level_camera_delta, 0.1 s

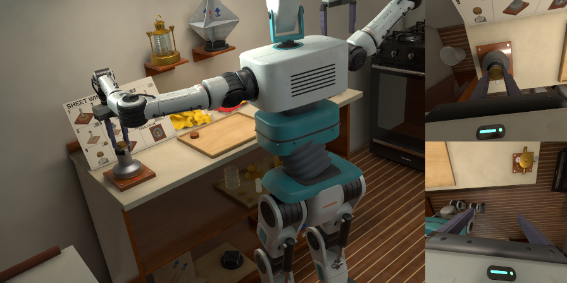R 472 431 1769, 0 100 0, 91 0 41, 128. L -438 648 1418, 0 100 0, 81 0 59, 38. Base. Camera 1648, -6 44 90, 99 13 0

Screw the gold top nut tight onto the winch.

R500500500 L501500501500552500462 B500500500
